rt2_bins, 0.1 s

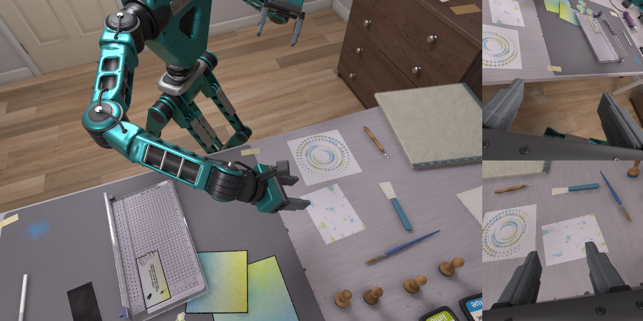R 618 -377 923, 56 54 -63, 70 -72 0, 57. L 388 20 1038, 12 -82 -56, -89 -34 31, 94. Camera 703 -733 1555, -32 49 -81, 88 46 -6

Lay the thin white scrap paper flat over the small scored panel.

0 138 133 128 124 131 130 101 128 128 128 128 128 128 0
